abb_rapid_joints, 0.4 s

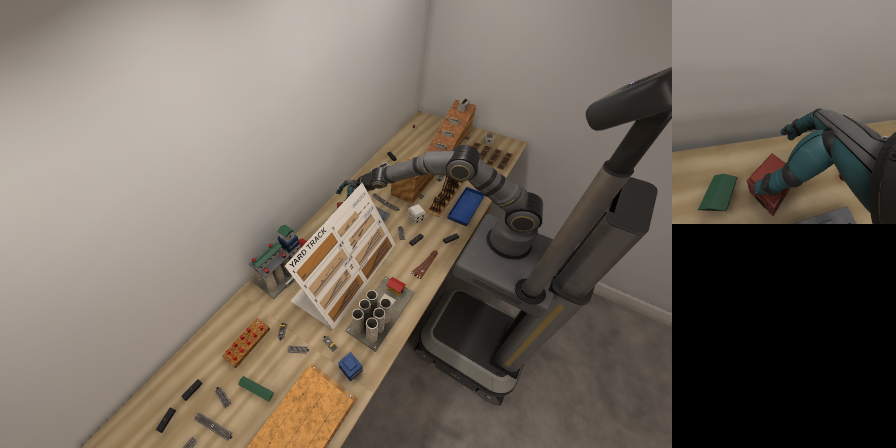R joints -14 49 -4 77 -24 7 84, 694 145 92, 32 52 -79, 81 -58 -6, 71, tips 12 -2 105, 18 80 107, 3 82 106. Torso joints 572. Base. Camera 52 912 1091, 44 -48 -76, -80 -60 -8
MoveAbsJ [-14.0,48.8,-3.5,76.5,-23.5,7.3,84.3], vmax, fine, tool0;
g_MoveTo 70.6;
Set_thumb [12.4,-2.4,104.7];
Set_index [17.9,79.9,106.9];
Set_middle [3.0,81.5,105.6];
Set_torso [572.2];
Set_base [0.0,0.0,0.0];

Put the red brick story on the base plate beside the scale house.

MoveAbsJ [-15.9,49.4,-5.7,77.7,-23.1,5.6,85.7], vmax, fine, tool0;
g_MoveTo 71.3;
Set_thumb [12.4,-2.6,104.7];
Set_index [18.1,84.5,105.2];
Set_middle [3.1,81.7,105.5];
Set_base [0.0,-0.1,0.0];
